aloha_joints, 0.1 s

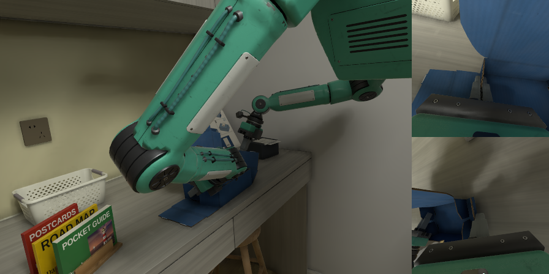R joints 42 33 -59 80 66 -60 22, 644 -154 89, 18 42 -89, 24 -90 -37, 0. L joints 35 29 -83 92 -15 -71 98, 582 142 33, 77 16 -62, 20 -98 0, 2. Torso joints 782. Base. Camera -140 622 412, 78 -59 -22, -62 -78 -8
[0.602, 0.510, -1.441, 1.608, -0.261, -1.240, 1.710, 0.02, 0.730, 0.579, -1.036, 1.399, 1.154, -1.043, 0.386, 0.00, 0.782, 0.000, 0.000, 0.000]

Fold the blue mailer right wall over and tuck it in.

[0.596, 0.502, -1.448, 1.590, -0.280, -1.239, 1.718, 0.00, 0.730, 0.560, -1.074, 1.493, 0.984, -1.030, 0.544, 0.11, 0.782, 0.000, 0.000, 0.000]
